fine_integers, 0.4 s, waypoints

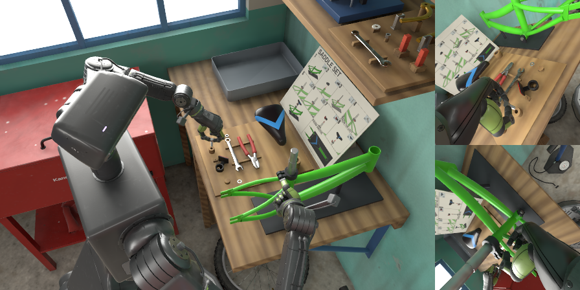R 466 -69 988, 23 97 -9, 24 -14 -96, 4, tips 17 33 107, 18 61 108, 6 44 74, -10 40 66, -21 39 60. L 407 297 858, -6 -3 -100, -78 62 3, 1, tips 17 -34 106, 18 -57 108, 6 -44 64, -10 -41 57, -22 -41 52. Base. Camera 31 -550 1898, 28 59 -75, 88 -47 -5
46580,-6947,98771,-16712,-324,-3810,390,1736,3326,10666,1834,6079,10765,616,4353,7444,-964,4013,6591,-2125,3894,5962,40652,29696,85759,13338,-27709,57,128,1716,-3409,10617,1841,-5688,10801,640,-4385,6421,-977,-4119,5708,-2151,-4099,5194,0,0,0

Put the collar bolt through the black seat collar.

46669,-6957,98721,-16708,-315,-3803,417,1801,3350,10669,1826,6098,10774,613,4352,7454,-965,4014,6598,-2145,3897,5968,41870,25571,88190,14727,-24348,159,0,1773,-4115,10335,1946,-4951,10425,639,-4466,6296,-1064,-4190,5656,-2140,-4166,5053,14,1,-3
